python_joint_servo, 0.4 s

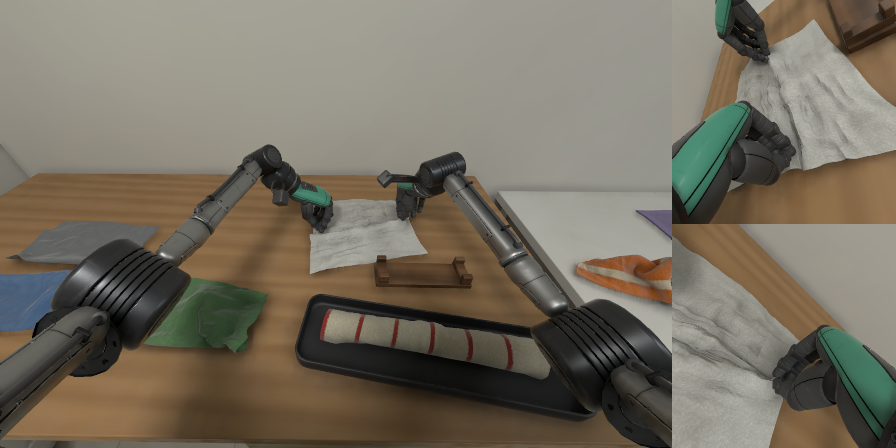R joints 54 18 -31 67 25 -69 17, 680 -176 891, 1 -1 -100, 100 8 1, 0, tips 16 43 123, 21 55 126, 4 53 125, -13 48 122, -27 50 109. L joints 68 5 -38 37 67 -72 -60, 645 45 879, 0 0 -100, -30 95 0, 0, tips 14 -49 120, 20 -53 126, 3 -51 124, -13 -47 122, -28 -50 109. Torso joints 274. Base. Head 0 35. Camera 129 0 1337, 76 0 -65, 0 -100 0
right.servo_j([0.942, 0.308, -0.548, 1.175, 0.428, -1.199, 0.290])
right.gripper.move(0.000)
right.move_thumb(0.016, 0.043, 0.123)
right.move_index(0.021, 0.055, 0.126)
right.move_middle(0.004, 0.053, 0.125)
right.move_ring(-0.013, 0.048, 0.122)
right.move_little(-0.027, 0.050, 0.109)
left.servo_j([1.190, 0.093, -0.655, 0.652, 1.164, -1.263, -1.044])
left.gripper.move(0.000)
left.move_thumb(0.014, -0.049, 0.120)
left.move_index(0.020, -0.053, 0.126)
left.move_middle(0.003, -0.051, 0.124)
left.move_ring(-0.013, -0.047, 0.122)
left.move_little(-0.028, -0.050, 0.109)
torso.move(0.274)
base.move(0.000, 0.000, 0.000)
head.move(0.000, 0.618)

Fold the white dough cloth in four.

right.servo_j([0.943, 0.314, -0.540, 1.199, 0.437, -1.222, 0.294])
right.gripper.move(0.001)
right.move_thumb(0.018, 0.061, 0.115)
right.move_index(0.020, 0.043, 0.121)
right.move_middle(0.005, 0.047, 0.122)
right.move_ring(-0.013, 0.049, 0.122)
right.move_little(-0.027, 0.051, 0.109)
left.servo_j([1.198, 0.102, -0.656, 0.682, 1.155, -1.282, -0.996])
left.move_thumb(0.018, -0.063, 0.114)
left.move_index(0.019, -0.039, 0.120)
left.move_middle(0.004, -0.046, 0.122)
left.move_little(-0.028, -0.049, 0.109)
head.move(0.002, 0.618)
